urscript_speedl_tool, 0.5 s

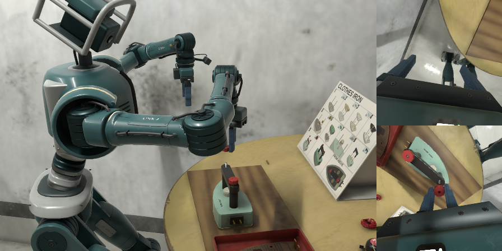R 92 492 1145, 0 100 0, -88 0 47, 25. L -22 458 1538, 0 100 1, 10 1 -99, 110. Base. Camera 1467, -1 35 94, 100 4 0

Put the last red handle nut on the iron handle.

speedl(in_tool([-0.002, 0.001, 0.073, 0.00, 0.00, -0.03]), a=5) # right
rq_move(255) # right
speedl(in_tool([0.000, 0.000, 0.000, 0.00, 0.00, 0.00]), a=5) # left
rq_move(0) # left
set_base([0.000, 0.000, 0.000])
